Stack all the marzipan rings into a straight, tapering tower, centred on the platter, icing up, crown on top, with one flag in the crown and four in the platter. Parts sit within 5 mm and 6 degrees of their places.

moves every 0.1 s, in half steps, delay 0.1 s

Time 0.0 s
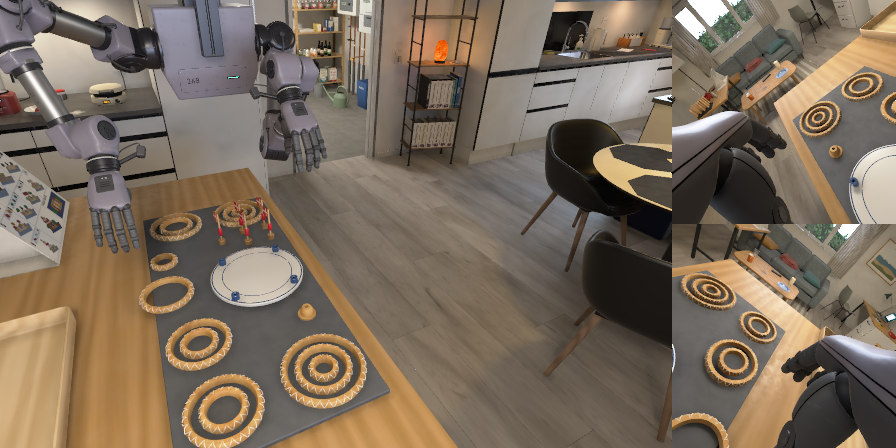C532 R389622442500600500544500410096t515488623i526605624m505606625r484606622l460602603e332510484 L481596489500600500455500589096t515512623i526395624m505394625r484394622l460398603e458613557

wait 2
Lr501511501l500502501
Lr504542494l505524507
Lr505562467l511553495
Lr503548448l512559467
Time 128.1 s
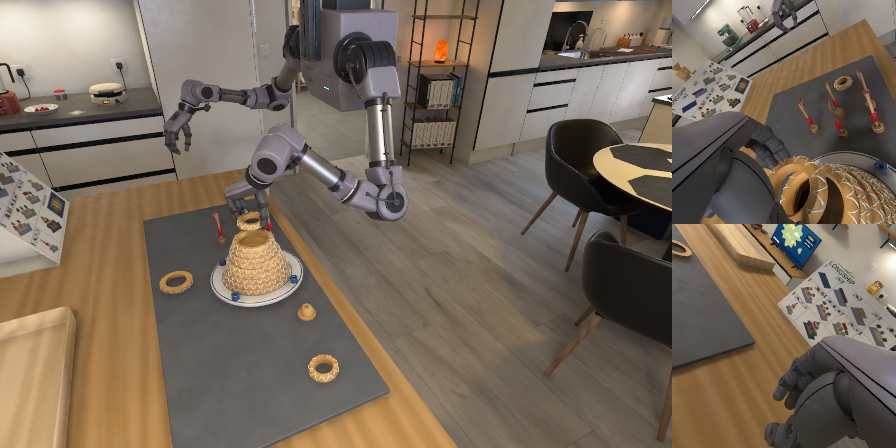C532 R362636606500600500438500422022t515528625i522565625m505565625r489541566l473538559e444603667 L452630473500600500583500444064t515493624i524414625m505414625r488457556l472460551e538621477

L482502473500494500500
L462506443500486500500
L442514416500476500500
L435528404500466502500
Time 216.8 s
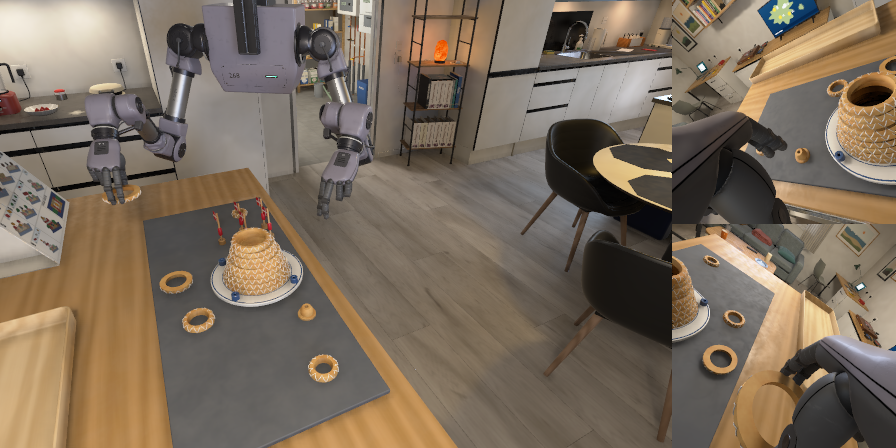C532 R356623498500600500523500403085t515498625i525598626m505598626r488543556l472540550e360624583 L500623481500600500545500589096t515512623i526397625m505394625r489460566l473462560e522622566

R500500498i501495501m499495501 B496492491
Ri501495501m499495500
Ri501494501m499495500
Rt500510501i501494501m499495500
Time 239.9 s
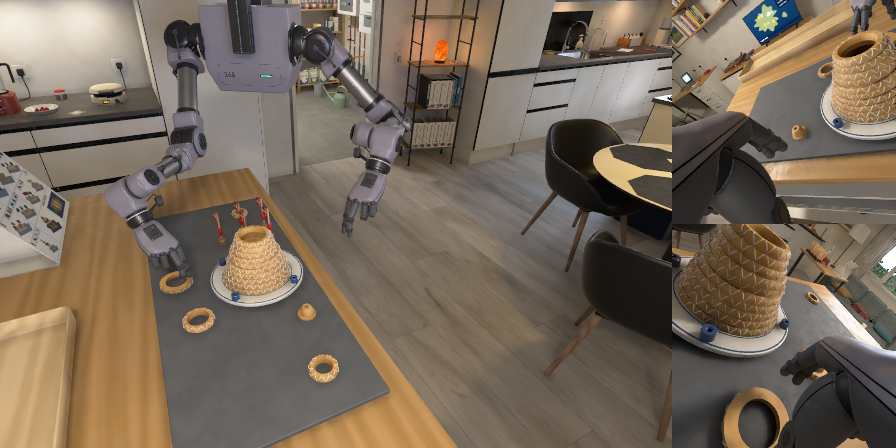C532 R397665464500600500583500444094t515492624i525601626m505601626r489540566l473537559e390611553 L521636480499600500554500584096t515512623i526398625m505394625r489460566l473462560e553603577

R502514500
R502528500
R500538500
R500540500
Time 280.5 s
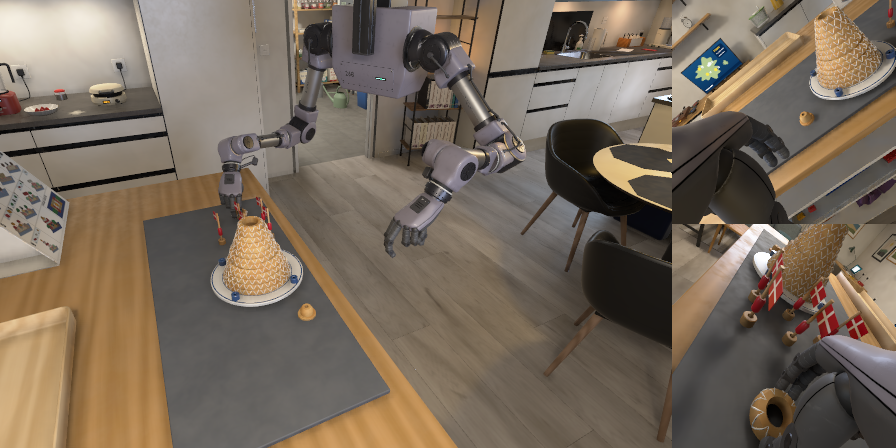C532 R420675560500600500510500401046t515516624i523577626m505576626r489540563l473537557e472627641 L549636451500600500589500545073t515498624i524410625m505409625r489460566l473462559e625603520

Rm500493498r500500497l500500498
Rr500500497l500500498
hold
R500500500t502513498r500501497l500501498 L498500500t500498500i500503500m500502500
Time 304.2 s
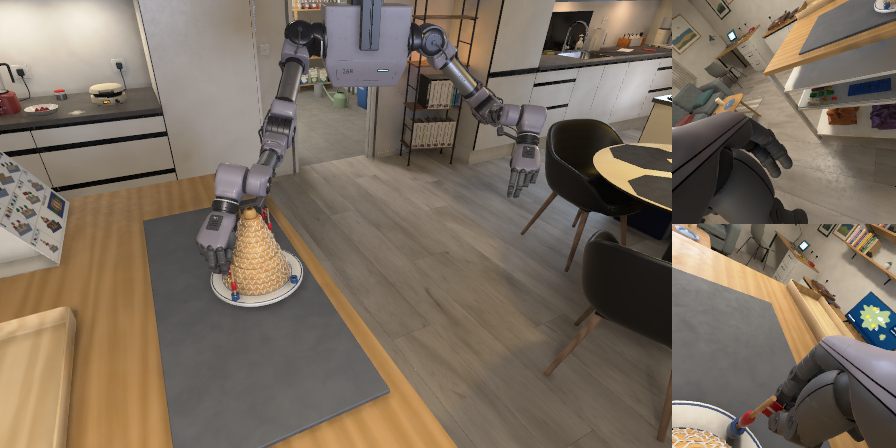C532 R438652447499600494476494403000t515538624i521553625m505552625r488542556l472540551e462600553 L643636529500600500531500595042t515481624i523424625m505425625r489460566l473462559e649603631

Rt500493500i501508500m500509500r500499503l500499503
Rt500490500i501511500m500512500r500498506l500498505
Rt500493500r500498506l501498505
Rr500499506l500499504
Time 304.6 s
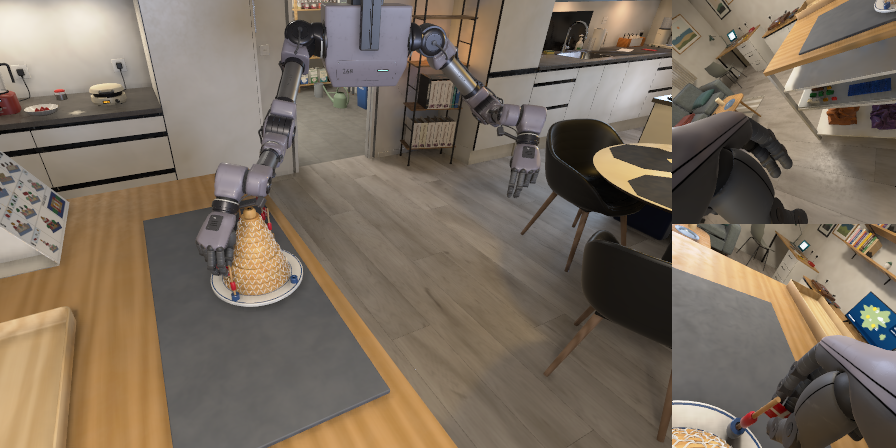C532 R438652447499600494476494403018t515530624i522563625m505562625r489541560l473538555e462600553 L642636529500600500531500595042t515481624i523424625m505425625r489460566l473462559e649603631

Rr500500504l500500503
R500498500r500500503l500500502
R500490500
R500478500t500501500
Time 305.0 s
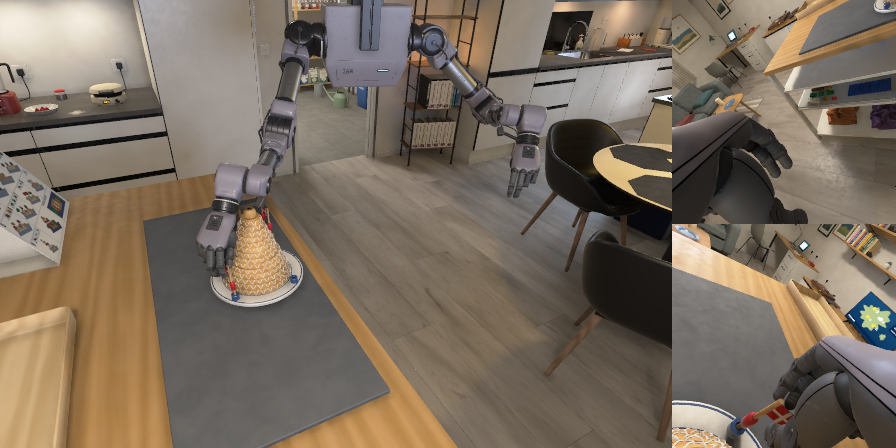C532 R438651447499600494476494403022t515528624i522565625m505565625r489540565l473538559e462600553 L643636529500600500531500595042t515481624i523424625m505425625r489460566l473462559e649603631

R500464500
R496454507
R489456538500504500500
R481464571500510498500
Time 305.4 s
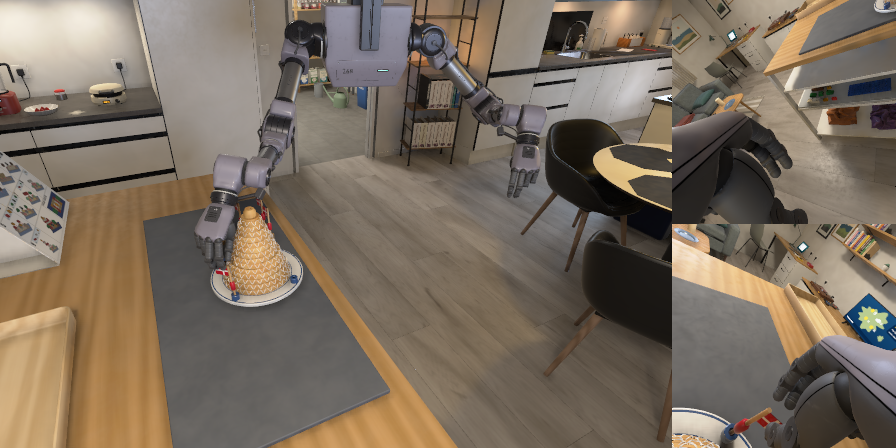C532 R438643448499600494476494403021t515528624i522565625m505565625r489540566l473538559e459603556 L643636528500600500531500595042t515481624i523424625m505425625r489460566l473462559e649603631

R473476601501516496500
R471484612499520494500
R471488619499522494500
R479490620499524494500
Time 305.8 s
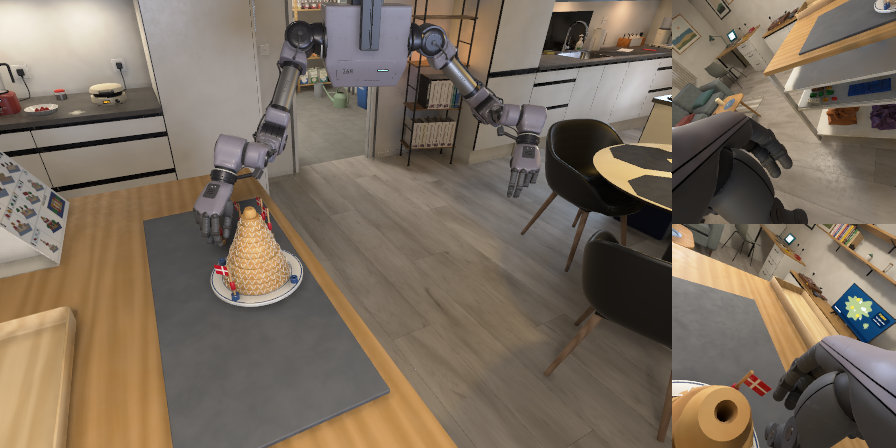C532 R433638469500600493464494407021t515529624i522565625m505565625r489540566l473538559e448615576 L643636528500600500531500595042t515481624i523424625m505425625r489460566l473462559e649603631

R493490620499526494500
R512490620499528494500
R537490610499528494500
R558492601499528494500
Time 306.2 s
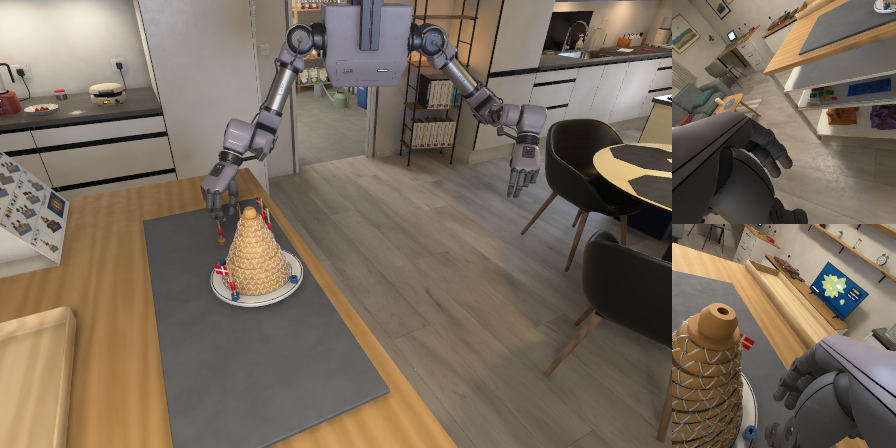C532 R433636494503600491447494415021t515529624i522565625m505565625r489540566l473538559e442621597 L642636529500600500531500595042t515481624i523424625m505425625r489460566l473462559e649603631

R565506598499526494500
R562522602499524494500
R547538602499522496500
R534544599499520496500
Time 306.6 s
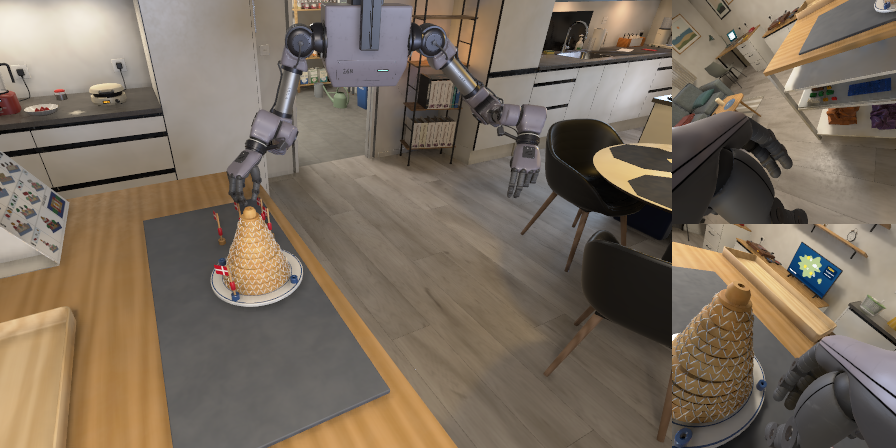C532 R445638514505599489433495426021t515529624i522565625m505565625r489540566l473538559e457628614 L643636529500600500531500595042t515481624i523424625m505425625r489460566l473462559e649603631

R521542583499516496500
R512534561499510498500
R505520530
hold
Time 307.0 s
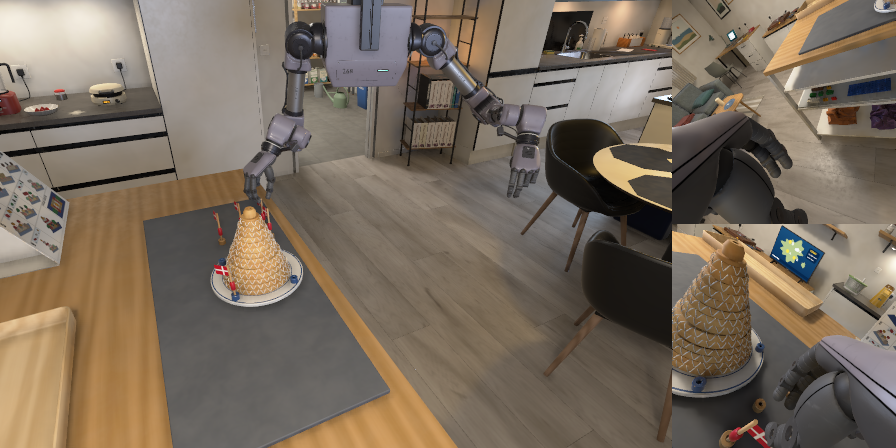C532 R450646530506599487426495433021t515529624i522565625m505565625r489540566l473538559e465628629 L642636529500600500531500595042t515481624i523424625m505425625r489460566l473462559e649603631

R500500500
hold
R502506500
R501524496502502500500
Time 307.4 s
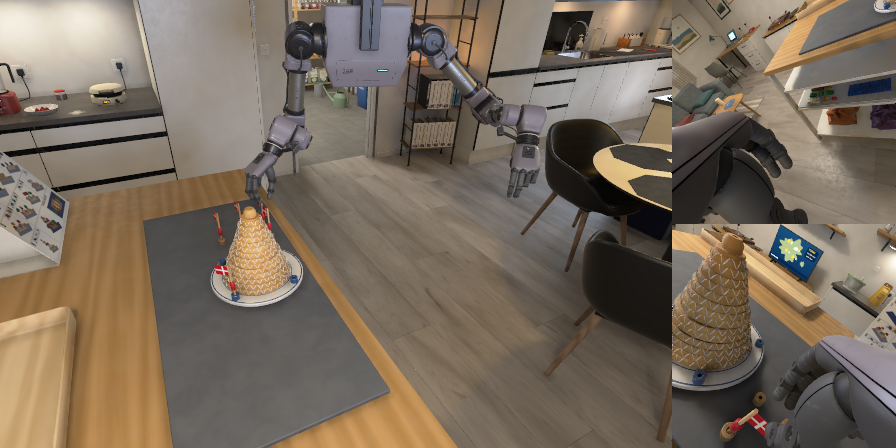C532 R450646530506599487426496433021t515529624i522565625m505565625r489540566l473538559e465628629 L643636529500600500531500595042t515481624i523424625m505425625r489460566l473462559e649603631

R502542492502504500500
R502548490500504500500
R501542494
R500526498
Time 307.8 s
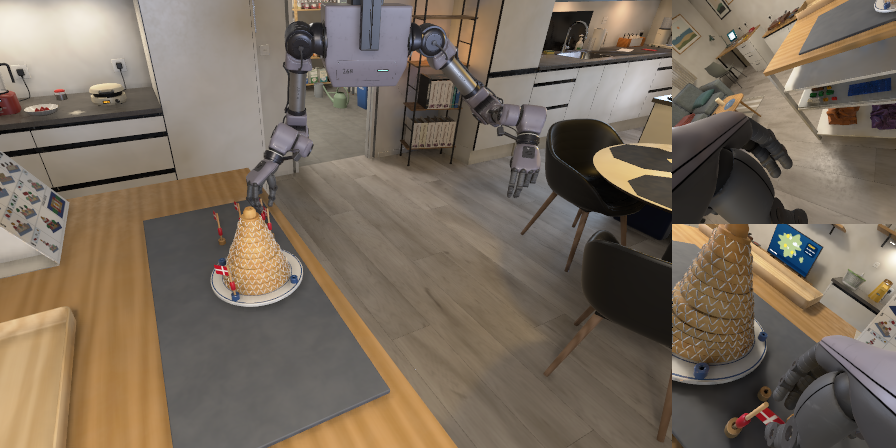C532 R450654529505599488424496435021t515529624i522565625m505565625r489540566l473538559e467629630 L643636529500600500531500595042t515481624i523424625m505425625r489460566l473462559e649603631

R500510500
hold
hold
Rt500501500i500498500m500498500
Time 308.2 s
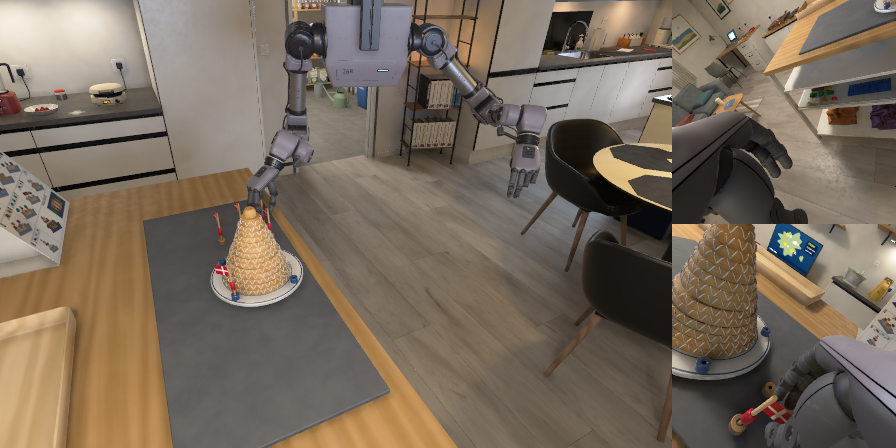C532 R450656528505599488424496435021t515529624i522565625m505565625r489540566l473538559e467629630 L642636529500600500531500595042t515481624i523424625m505425625r489460566l473462559e649603631

Rt500504500i500495500m500495500
hold
Rt500503500i500495500m500495500
Rt500503500i500495500m500495500
Rt500503500i500495500m500495500
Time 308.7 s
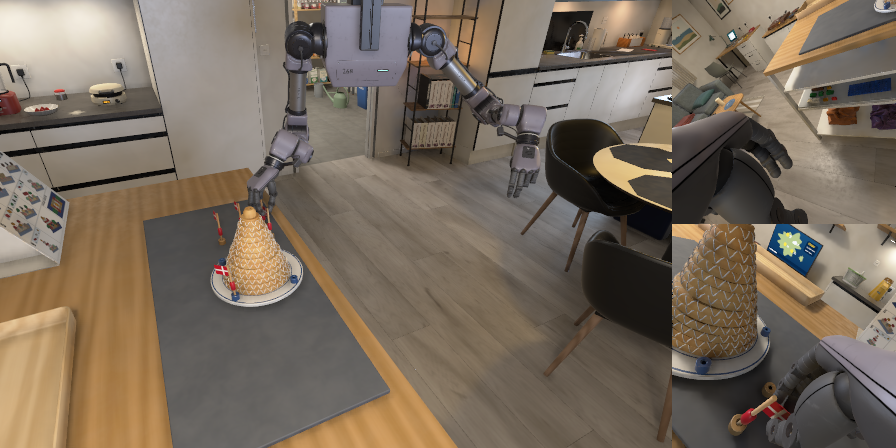C532 R450656528505599488424496435011t515533624i522559625m505559625r489540566l473538559e467629630 L642636529500600500531500595042t515481624i523424625m505425625r489460566l473462559e649603631

Rt500503500i500495500m500495500
Rt500503500i500495500m500495500
Rt500503501i500495500m500496500
Rt500504501m500497500
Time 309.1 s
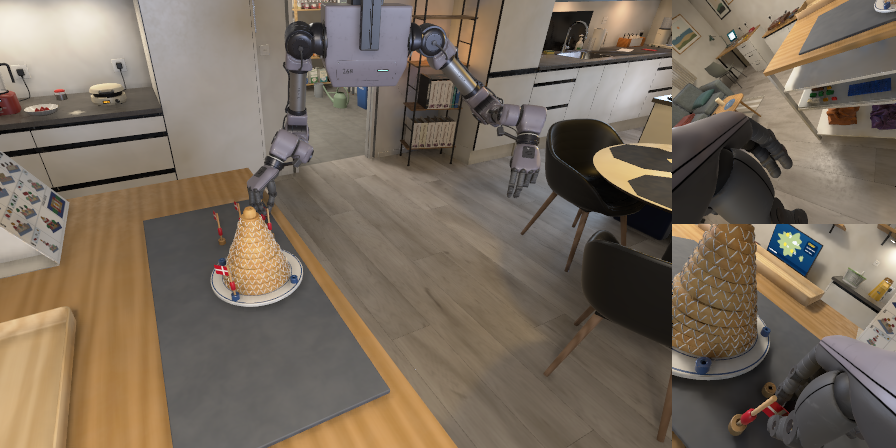C532 R450656528505599488424496435001t515536624i521553626m505552625r489540566l473538559e467629630 L643636529500600500531500595042t515481624i523424625m505425625r489460566l473462559e649603631

Rt500505500
Rt500503499i500498499
Rt501506497i500495498m500497498r500500499
Rt501510496i499493497m500495497r500500497l500500497
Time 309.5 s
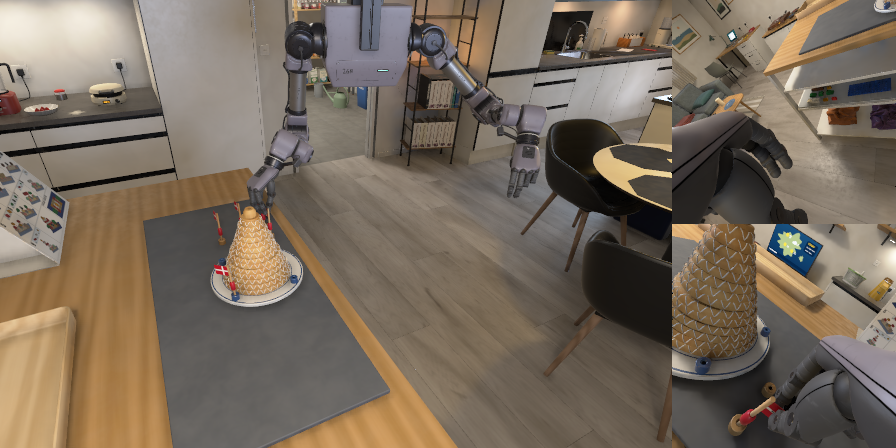C532 R450656528505599488424496435000t515538625i521552626m505551626r489540566l473538559e467629630 L643636529500600500531500595042t515481624i523424625m505425625r489460566l473462559e649603631

Rt501512496m500495497
R500498500r500500497
R500488500r500500497l500500498
R500478502l500500498
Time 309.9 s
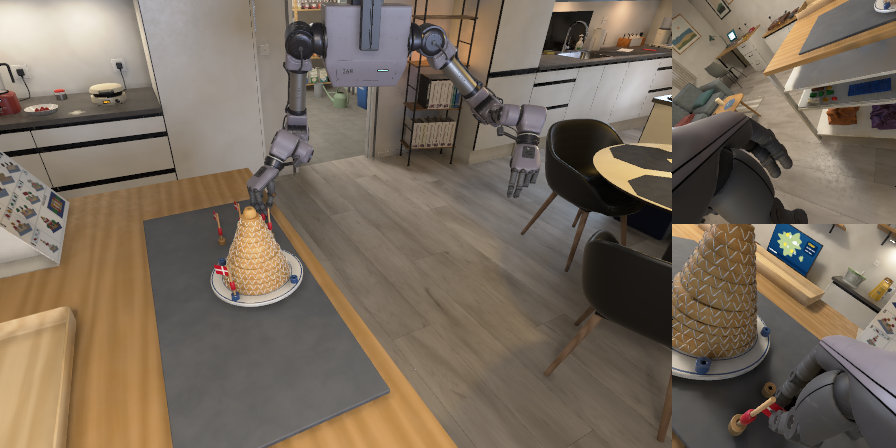C532 R450656528505599488424496435000t515539624i521551625m505550625r489540562l473538556e467629630 L643636529500600500531500595042t515481624i523424625m505425625r489460566l473462559e649603631

R497468503r500500497l500500498
R500460498l500501498
R513450472502506500500r500501497l500501498
R526444445501512502500
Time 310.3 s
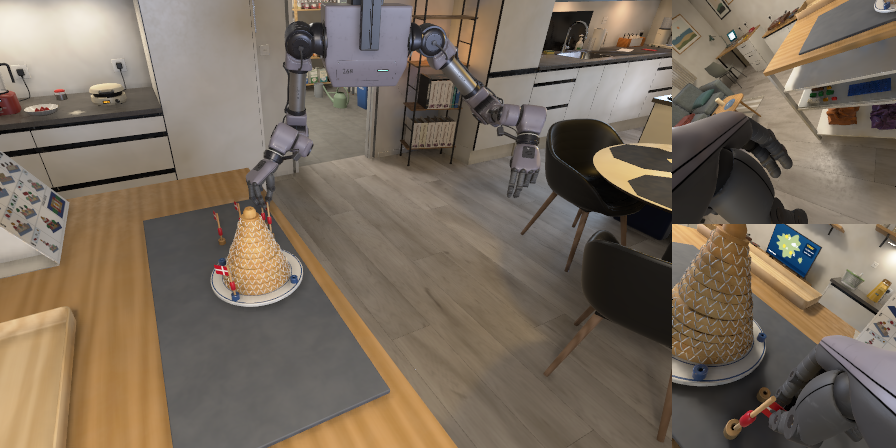C532 R450649528505599488424496435000t515539624i521551625m505550625r489540559l473538553e469629625 L642636529500600500531500595042t515481624i523424625m505425625r489460566l473462559e649603631

R538446419503518503500i499493498r500501498l500501498
R541450409505524503500
R544454404505528503500
R547458402505530503500r500502499l500501499
